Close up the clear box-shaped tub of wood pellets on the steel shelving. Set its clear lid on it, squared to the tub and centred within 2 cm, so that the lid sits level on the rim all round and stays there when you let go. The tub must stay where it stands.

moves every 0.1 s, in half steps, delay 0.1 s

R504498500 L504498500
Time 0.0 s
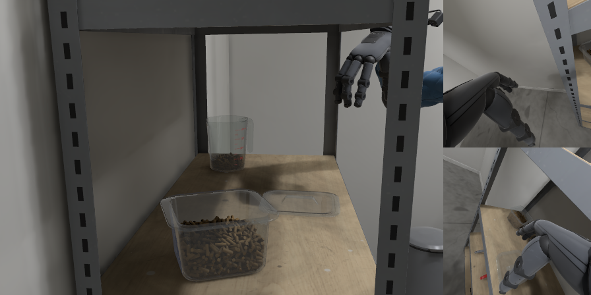C514 R575532482500600500420500440096t517487622i529606624m506607625r482607621e615539546 L585510361500600500580500560096t517513622i529394623m506393625r482393621e668488335

R507514504499496502500t500506502i499494501m500494500r501494500
R511540508497488505500t500511502i499489501m500488500r501488500
R509564514496482507500t500511501i499489501m500488500r501488500
R498580517494476506500t500512500i499488500m500488500r501489500
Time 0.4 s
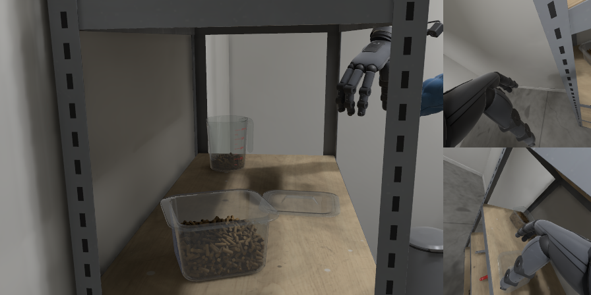C514 R575540484497600498425496434083t517497624i528596625m506597625r483596621e623550545 L585510361500600500580500560096t517513622i529394623m506393625r482393621e668488335

R483584518496472503500t500510500i499488500m500488500r501488500
R470582518497472501500t500511500i499489500m500488500r501488500
R459576517498470499500i500495500m500493500r501493500
R450572517501468498500t500512500i500495500m500498500r500496500
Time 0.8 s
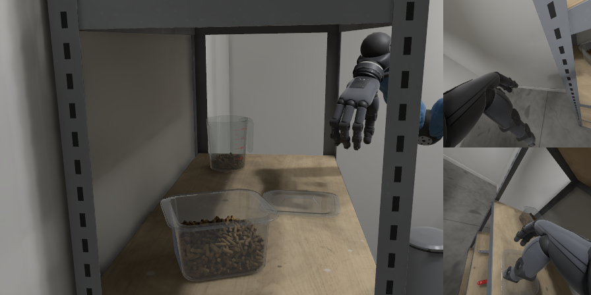C514 R569559487498600495441494419058t517509624i527583625m506583625r484583621e632560542 L585510361500600500580500560096t517513622i529394623m506393625r482393621e668488335

R441564516502468496500t500501500i500498500m500498500r500498500
R438558515502468496500t500503500i500496500m500496500r500496500
R438552515504468497500t500509498i499493499m500495499
R438546515504470497500t502526495i499485498m500492498
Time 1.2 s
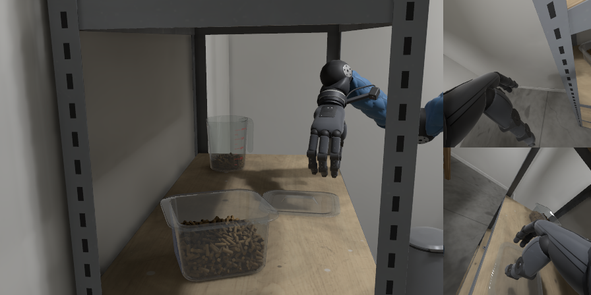C514 R555573491503600496463497407048t517515624i526579625m506580624r484580621e625556541 L585510361500600500580500560096t517513622i529394623m506393625r482393621e668488335

R448536513504474497500t500503500i500498500m500498500
R461526509504478497500t499492501i500505501m500501501
R478514507503486499500t499485502
R494502503
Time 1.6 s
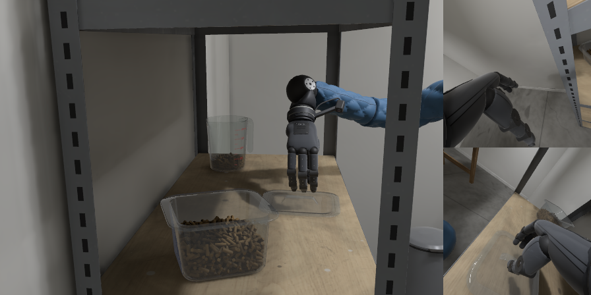C514 R545580493506600499479500402044t517517623i526578625m506578625r485579621e615550540 L585510361500600500580500560096t517513622i529394623m506393625r482393621e668488335

hold
hold
hold
hold
hold
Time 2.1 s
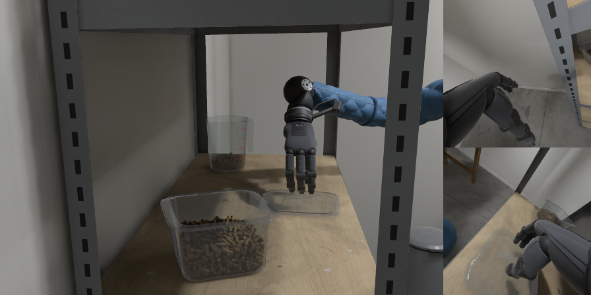C514 R545580494505600499479500402047t517515623i526579625m506579625r485579621e615550540 L585510361500600500580500560096t517513622i529394623m506393625r482393621e668488335

R505494498
R507494499
hold
hold
R503496499
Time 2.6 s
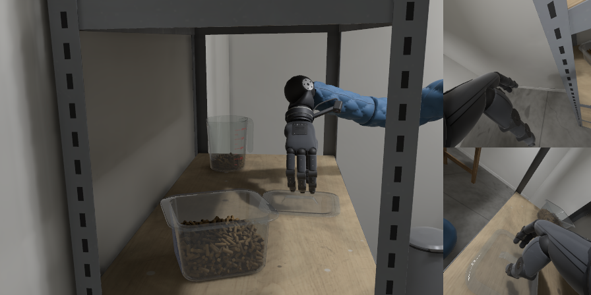C514 R546580493505600499479500402047t517515623i526579625m506579625r485579621e615551540 L585510361500600500580500560096t517513622i529394623m506393625r482393621e668488335

R503498499t500504500i500497500m500497500r500497500
R503514499t500506500i499494500m500495500r500495500
R503530499501500503500m500495500r500495500
R503530499t500504500i499494500m500495500r500495500
R503522499t500504500i499494500m500495500r500495500
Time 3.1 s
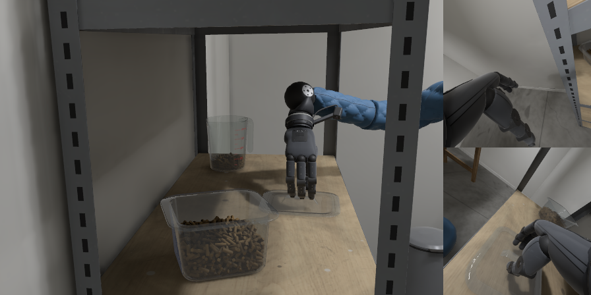C514 R546585493505600500479500402036t517520623i526573625m506573625r485574621e616553539 L585510361500600500580500560096t517513622i529394623m506393625r482393621e668488335

R503514499i499494500m500495500r500494500
R503508499t500503500i499494500m500495500r500495500
R504502500t500504500i499493500m500495500r500494500
R504502502t500504500i499493499m500495500r500494500
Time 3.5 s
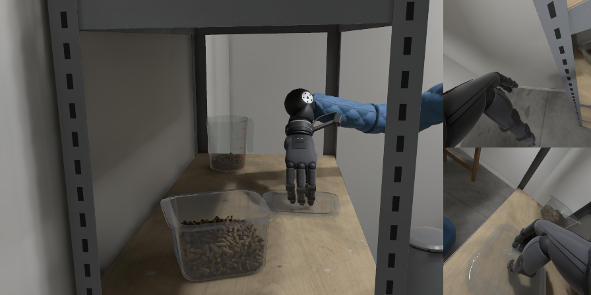C514 R545588493504600499479500402026t517524623i525565625m506567624r486567621e617554539 L585510361500600500580500560096t517513622i529394623m506393625r482393621e668488335

Rt500504500i499493499m500495500r501494500
Rt500504500i499494499m500495500r501494500
Rt500505500i500499500m500496500r501494500
Rt500505500m500496500r500499500
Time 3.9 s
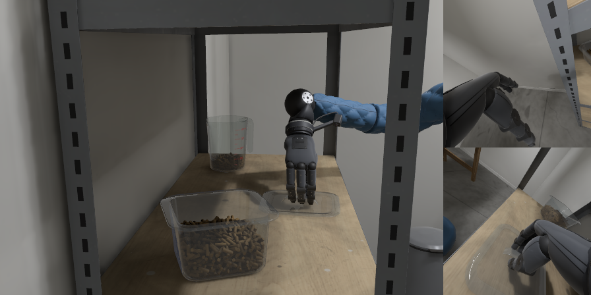C514 R545588493504600499479500402017t517527624i525560625m506561624r486560622e616553539 L585510361500600500580500560096t517513622i529394623m506393625r482393621e668488335

Rt500506500i500501500m500496500
Rt500502500i500499500m500501500r500498499
Rt500508498i500494498m500499499
Rt501514495i499490497m500497498r500496499
Rt502519494i499488496m500494498
R504498500i499489496r500496498
R504488500r500496498
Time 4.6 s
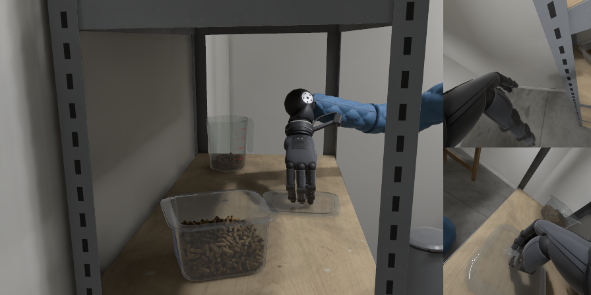C514 R545588493504600500479500402013t517530623i525560625m506560624r486560621e616553539 L585510361500600500580500560096t517513622i529394623m506393625r482393621e668488335

R507472499
R520454488498498504500r500498499
R536446471496496507500
R539438453493494510500
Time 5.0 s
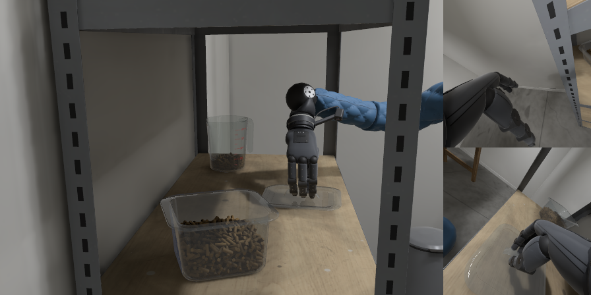C514 R548582491503600499480499402013t517530623i525559624m506559624r486559621e618553540 L585510361500600500580500560096t517513622i529394623m506393625r482393621e668488335

R534434436488490510500
R518436424485488508500e477490492
R503442418485486503500
R491448416486486501500
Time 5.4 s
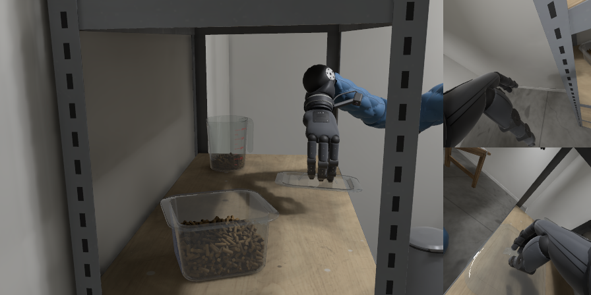C514 R553568476497599490488489401013t517530623i525559624m506559624r486559621e614551538 L585510361500600500580500560096t517513622i529394623m506393625r482393621e668488335

R483454414488486501500
R475460419492486498500
R471464426495486497500
R470470432496488498500e439466452
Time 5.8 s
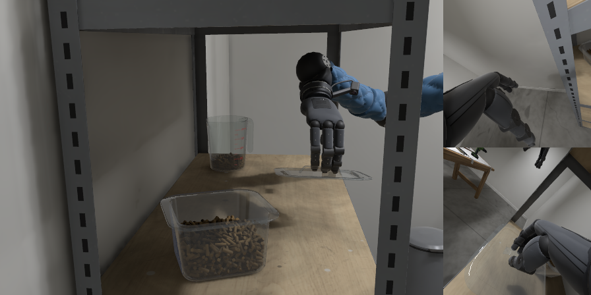C514 R548560458500599483499483401013t517530623i525559624m506559624r486559621e600543531 L585510361500600500580500560096t517513622i529394623m506393625r482393621e668488335

R469476438498490499500e445480441
R467478442501490498500
R461478436501488498500
R453478427504486497500r500499500
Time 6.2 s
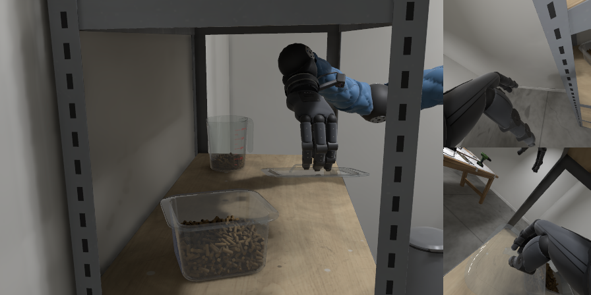C514 R541555444504598483508483402013t517530623i525559624m506559624r486559621e588541515 L585510361500600500580500560096t517513622i529394623m506393625r482393621e668488335

R447482424508486498500
R445488430512488499500
R444494439512490502500 L504496500
R449502455514492503500
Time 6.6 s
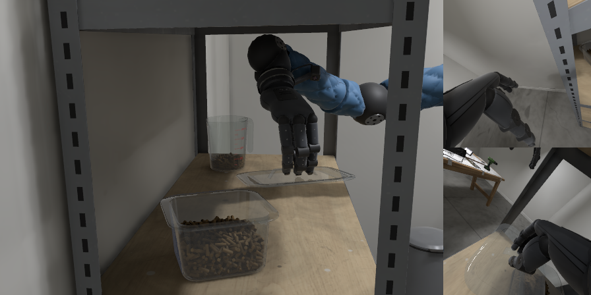C514 R528553429508599490517489402013t517530623i525559624m506560624r486560621e577532489 L585510361500600500580500560096t517513622i529394623m506393625r482393621e668488335

R460508472513494505500
R482506488509496505500
hold
R503498504
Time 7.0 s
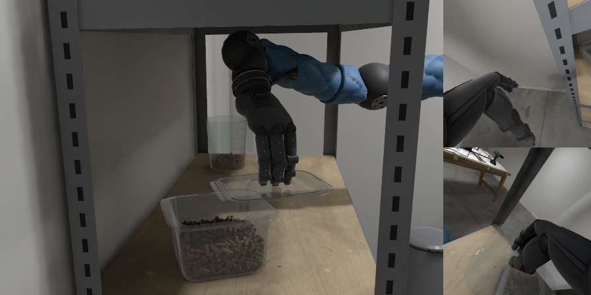C514 R520554423506600498522497402013t517530623i525559624m506560624r486560621e575525478 L585510361500600500580500560096t517513622i529394623m506393625r482393621e668488335

hold
hold
R505496498
L504502497e495514502
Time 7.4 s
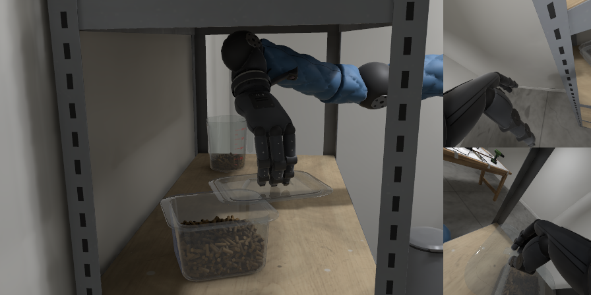C514 R520554424506600498522497402013t517530623i525559624m506560624r486560621e575525478 L585510361500600500580500560096t517513622i529394623m506393625r482393621e668488335

L504508500e490530502
R504494500e496504495 L504516500e486542501
R504492500e496506495 L503520499e486546501
Re494512494 L503524499e486550501
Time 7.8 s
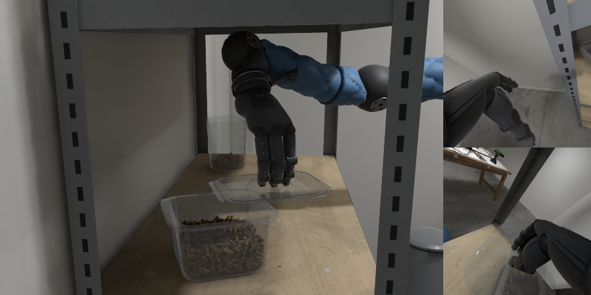C514 R520554424506600498521497402013t517530623i525559624m506560624r486560621e575527478 L585513361500600500580500560096t517513622i529394623m506393625r482393621e666496335

Re493516492 L504528500e486552501
Re493518492 L504534500e486556501
Re491520491 L503536499e486558501
Re491520491 L503536499e484560500
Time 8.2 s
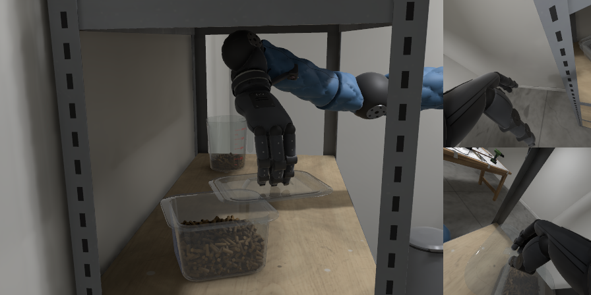C514 R520554424506600498522497402013t517530623i525559624m506560624r486560621e573532478 L585521361500600500580500560096t517513622i529394623m506393625r482393621e663508335

Re491520491 L504538500e484560500
Re491520491 L504538500e484560500
Re490520490 L504538500e484558500
Re490518488 L504536500e486556501
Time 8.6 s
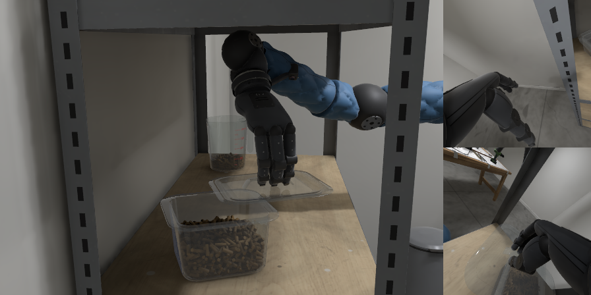C514 R520554424506600498522497402013t517530623i525559624m506560624r486560621e571537477 L585530361500600500580500560096t517513622i529394623m506393625r482393621e660521334

Re492516489 L504532500e486552501
Re492514489 L504528500e485548503
R504498500e494512490 L504524500e486544504
R504498500e497508489 L504518500e488536505
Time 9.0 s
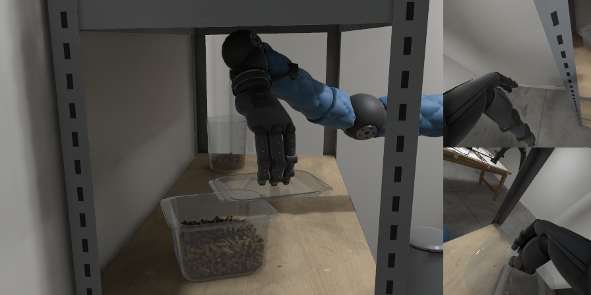C514 R520554424506600498521497402013t517530623i525559624m506560624r486560621e569541476 L585537361500600500580500560096t517513622i529394623m506393625r482393621e656532335

Re497506489 L504512500e491526504
R505498498 L504508500
L504502500
hold
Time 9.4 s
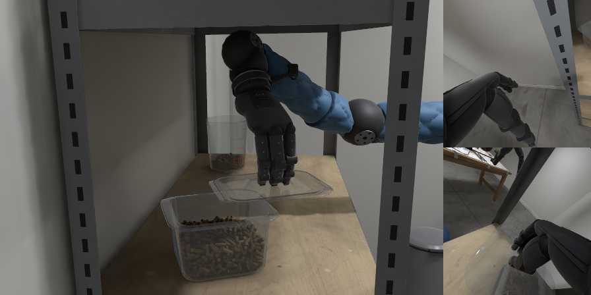C514 R520554424506600498522497402013t517530623i525559624m506560624r486560621e569543476 L585540361500600500580500560096t517513622i529394623m506393625r482393621e655535335

hold
hold
R504498500
R501498503
R485502515500498500500t501518494m500495497 L504498500
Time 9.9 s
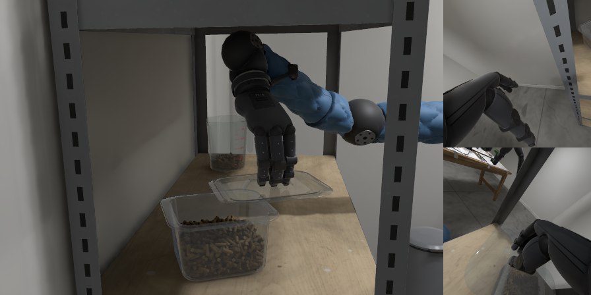C514 R520554424506600498522497402013t517530623i525559624m506560624r486560621e569542476 L585540361500600500580500560096t517513622i529394623m506393625r482393621e655535335

R469512524500494500500
R471526525500492500500
R482536517499492502500
R493528510
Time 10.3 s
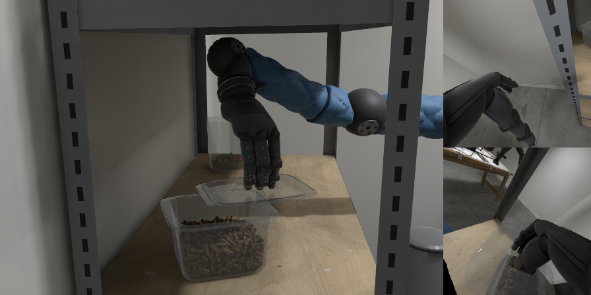C514 R514559428507600498526497403013t517530623i525559624m506560624r486560621e569536471 L585540361500600500580500560096t517513622i529394623m506393625r482393621e655535335

R503512504
R506502501
R507500499
R507500504
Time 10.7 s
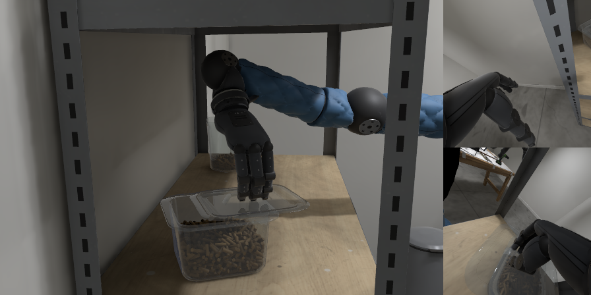C514 R512562429506600498527497404013t517530623i525560624m506560624r486560621e569536471 L585540361500600500580500560096t517513622i529394623m506393625r482393621e655535335

R506500510502500501500
hold
R506500501504500502500
R506500497505500503500
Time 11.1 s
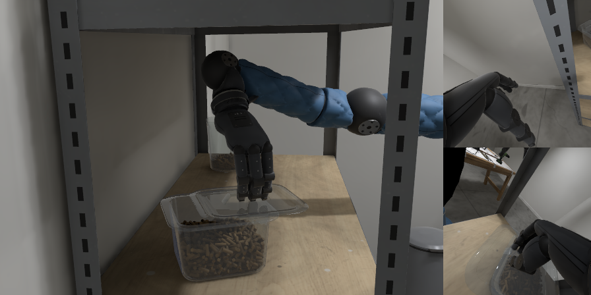C514 R512563431505600499527498404013t517531623i525560625m506560624r486560621e569537471 L585540361500600500580500560096t517513622i529394623m506393625r482393621e655535335

R507500495504500502500
R509500496502500501500
hold
R506500501
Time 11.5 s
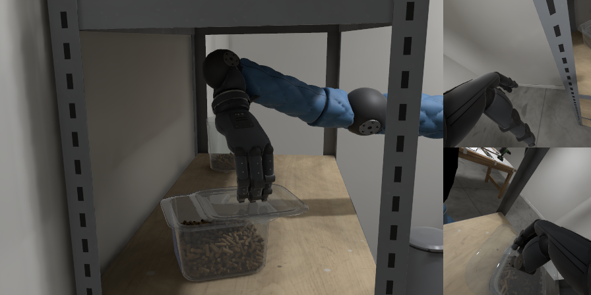C514 R512563430504600502527501404013t517530623i525560624m506560624r486560621e569537471 L585540361500600500580500560096t517513622i529394623m506393625r482393621e655535335

R506500501
Rt502514496i499492497m500496498r500499500
Rt501505499i500497499m500499500
R506498501t500499500i500501500m500501500r500501500
Ri500501500m500501500r500501500
R506496501t500498500i500502500m500502500r500502500
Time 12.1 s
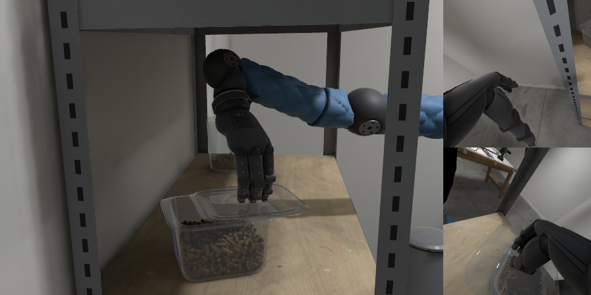C514 R512563430504600502527501404015t517529624i525561625m506561624r486560621e569537471 L585540361500600500580500560096t517513622i529394623m506393625r482393621e655535335

R508492502t500498500i500502500m500503500r500503500
R509488500t500494500i501507500m500506500r499507500
R513484500t500490500i501513500m500511500r499510500
R521482502t500485500i502516500m500516501r499516500
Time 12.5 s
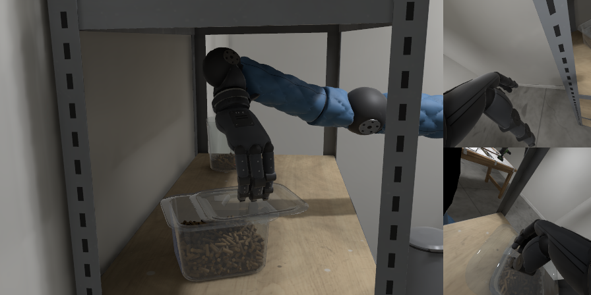C514 R512561430504600502527501404024t517525624i525566625m506566624r486565621e569536471 L585540361500600500580500560096t517513622i529394623m506393625r482393621e655535335

R533484511499502502500t500483500i502518500m500518501r499513500
R543484516498504504500t500488500m500513500r499513500e498548563
R550486520498504504500r499509500e504540570
R560490527498506504500m500503500e509532584
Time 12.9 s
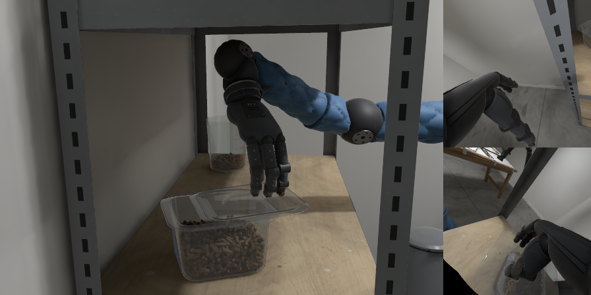C514 R519558432502600502525501403060t517508624i527585625m506584625r484582621e569546485 L585540361500600500580500560096t517513622i529394623m506393625r482393621e655535335

R568494534497506505500e518530594
R571498542496506507500
R571502549496508507500
R563512547497508505500
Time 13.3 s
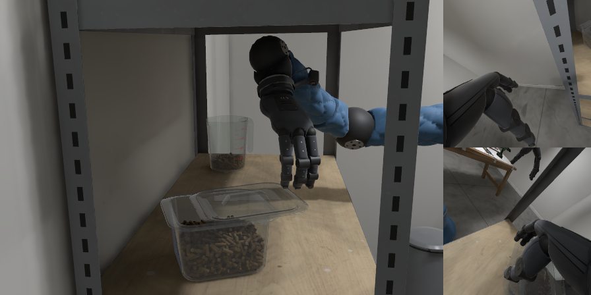C514 R533558440496600500520501402062t517507624i527586625m506586625r484586621e575552507 L585540361500600500580500560096t517513622i529394623m506393625r482393621e656535335

R545520535497506505500
R525526520498504504500
R510530510
R503524504500502500500
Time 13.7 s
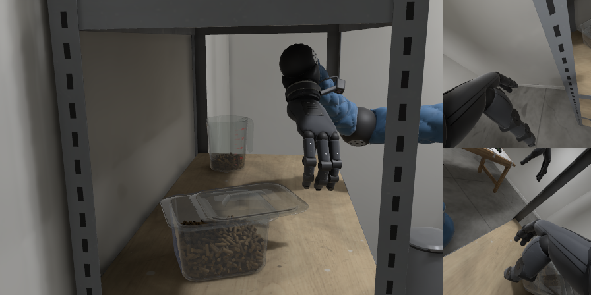C514 R541564447493600499516500401062t517507624i527586625m506586625r484586621e582553519 L585540361500600500580500560096t517513622i529394623m506393625r482393621e656535335

R502510501
hold
hold
R493494496
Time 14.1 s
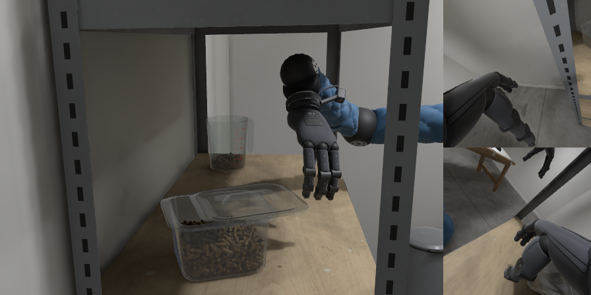C514 R541566447493600499516500401062t517507624i527586625m506586625r484586621e582554520 L585540361500600500580500560096t517513622i529394623m506393625r482393621e656535335

R479494493
R473496490
R472498489
R469498490
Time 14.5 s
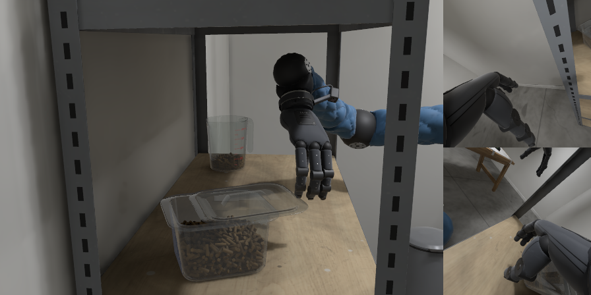C514 R536566446493600499516500401062t517507624i527586625m506586625r484586621e579555514 L585540361500600500580500560096t517513622i529394623m506393625r482393621e656535335

R469498490
R473498490
R480498491
R485498494
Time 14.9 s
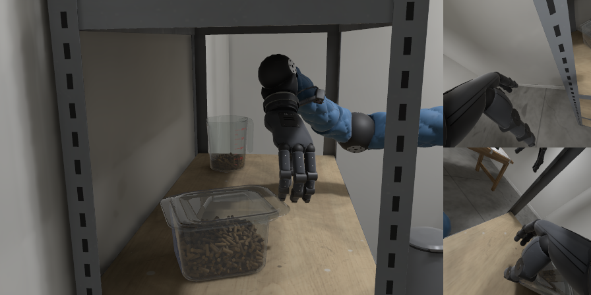C514 R529566444493600499516500401062t517507624i527586625m506586625r484586621e576555508 L585540361500600500580500560096t517513622i529394623m506393625r482393621e656535335

R488498496
R493498496
R498498499
R500496500
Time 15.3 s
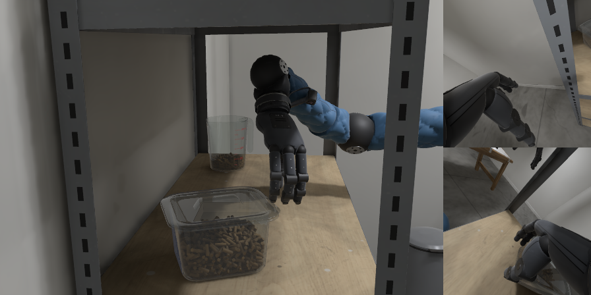C514 R526567443493600499516500401062t517507624i527586625m506586625r484586621e575555506 L585540361500600500580500560096t517513622i529394623m506393625r482393621e656535335

hold
hold
hold
R525496504t500495500i501505500m500505500r499506499
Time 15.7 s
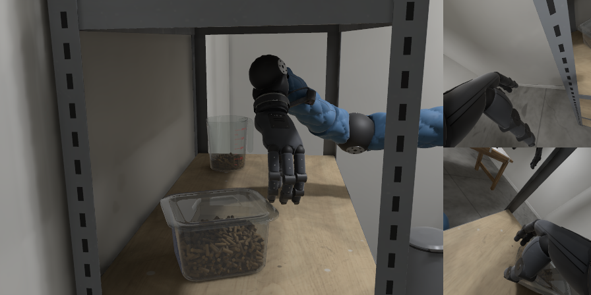C514 R525566443493600499516500401062t517507624i527586625m506586625r484586621e575555505 L585540361500600500580500560096t517513622i529394623m506393625r482393621e656535335

R548494512498502499500t500490500i501510500m500510500r499512499
R572492518495506497500r499510500e531498566
R588490517493510496500m500506500
R595488517491514495500i500502500r500501500
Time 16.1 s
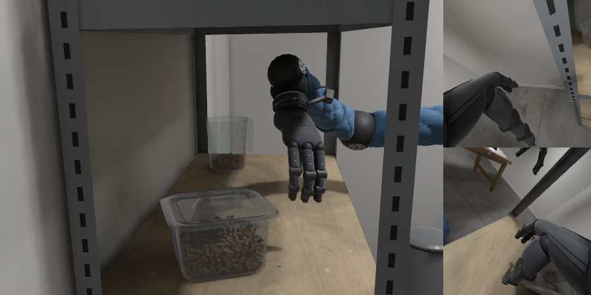C514 R539566446494600497511497401081t517498624i528595625m506596625r483597621e582554520 L585540361500600500580500560096t517513622i529394623m506393625r482393621e655535335

R594488514489514494500
R580490511490512493500
R562492508492510494500
R535496503
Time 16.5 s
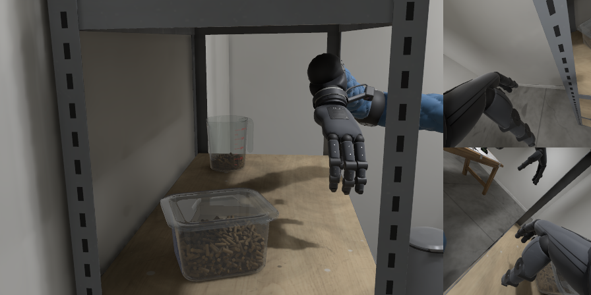C514 R556564448497600491502491400083t517497624i528596625m506597625r483597621e596540537 L585540361500600500580500560096t517513622i529394623m506393625r482393621e656535335

R513498500
hold
hold
hold
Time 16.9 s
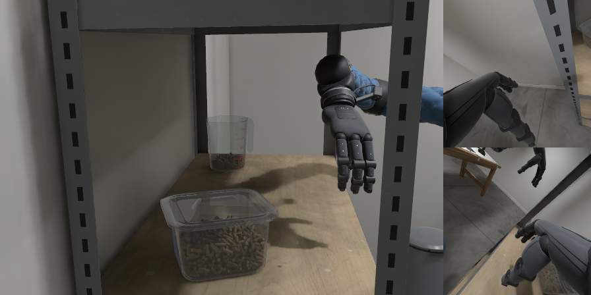C514 R558564448498599490501490400083t517497624i528596625m506597625r483597621e597538538 L585540361501600500580500560096t517513622i529394623m506393625r482393621e655535335

hold
R504496502
hold
hold
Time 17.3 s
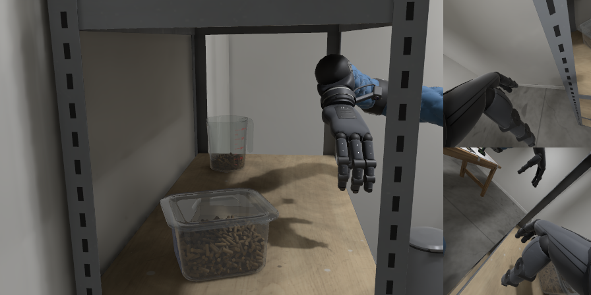C514 R558564448498599490501490400083t517497624i528596625m506597625r483597621e597538538 L585540361500600500580500560096t517513622i529394623m506393625r482393621e655535335

R504498500
hold
hold
hold
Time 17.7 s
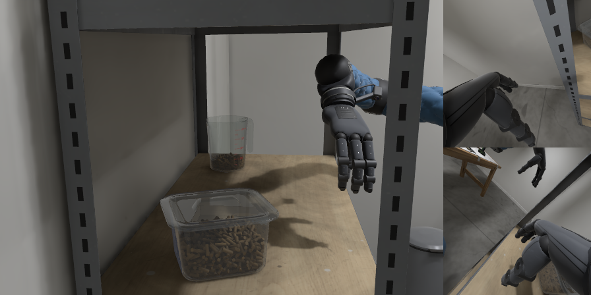C514 R558564448498599490501490400083t517497624i528596625m506597625r483597621e597538538 L585540361500600500580500560096t517513622i529394623m506393625r482393621e655535335

done
